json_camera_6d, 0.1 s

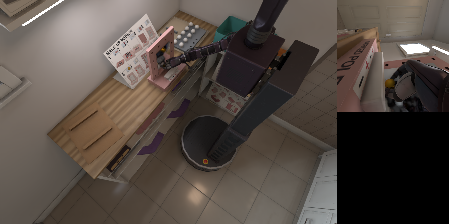R -16 -308 1192, -76 9 64, -54 45 -71, 11, tips 13 22 104, 13 56 105, 6 36 55, -8 34 50, -18 34 45. Base. Camera 1817, -4 -43 -90
{"arm": {"position": [-0.016, -0.308, 1.192], "rotation": [0.352, 0.890, 0.289, -0.543, 0.446, -0.712], "gripper": 0.011, "thumb": [0.013, 0.022, 0.104], "index": [0.013, 0.056, 0.105], "middle": [0.006, 0.036, 0.055], "ring": [-0.008, 0.034, 0.050], "little": [-0.018, 0.034, 0.045]}, "base": [0.000, 0.000, 0.000]}

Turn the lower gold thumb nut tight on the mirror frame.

{"arm": {"position": [-0.017, -0.306, 1.191], "rotation": [0.423, 0.822, 0.381, -0.577, 0.569, -0.587], "gripper": 0.015, "thumb": [0.013, 0.019, 0.104], "index": [0.013, 0.059, 0.105], "middle": [0.006, 0.036, 0.056], "ring": [-0.008, 0.034, 0.051], "little": [-0.018, 0.034, 0.046]}, "base": [0.000, 0.000, 0.000]}
